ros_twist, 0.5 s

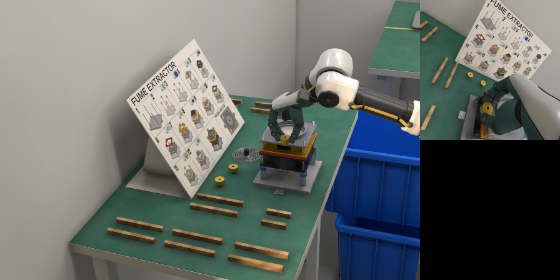R 477 -426 172, 2 -2 -100, 96 -27 3, 16, tips 15 32 124, 24 63 125, 6 62 125, -10 43 56, -22 41 51. Base. Camera 164 781 893, 34 -80 -50, -93 -36 -6

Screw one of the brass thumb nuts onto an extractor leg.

twist: {linear: {x: -0.066, y: -0.066, z: -0.001}, angular: {x: 0.00, y: -0.02, z: 0.00}}
gripper: {position: 0.001}
thumb: {thumb_x: 0.000, thumb_y: 0.000, thumb_z: 0.000}
index: {index_x: 0.000, index_y: 0.000, index_z: 0.000}
middle: {middle_x: 0.000, middle_y: 0.000, middle_z: 0.000}
ring: {ring_x: 0.000, ring_y: 0.000, ring_z: 0.000}
little: {little_x: 0.000, little_y: 0.000, little_z: 0.000}
cmd_vel: {linear: {x: 0.000, y: 0.000}, angular: {z: 0.000}}
